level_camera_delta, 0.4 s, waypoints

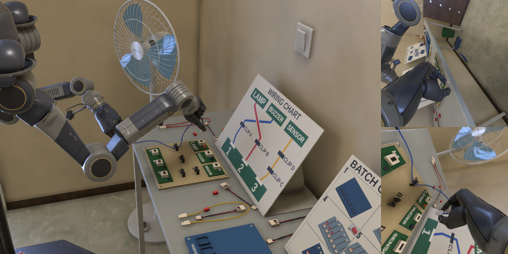R 44 694 1270, 56 81 17, -29 0 96, 3, tips 15 33 124, 16 58 126, 6 44 65, -10 42 58, -22 41 53. L -232 771 1305, 60 78 17, -28 0 96, 3, tips 15 -34 124, 15 -60 126, 7 -45 65, -10 -42 58, -22 -41 53. Base. Camera 814, 0 48 88, 100 -1 0

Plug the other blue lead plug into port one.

R501501497500500500497t501508498i501493498m500500500r500500499l500501500 L496501500499500501497t501493498i501507498m500500500r500500500l500500500 B500500500
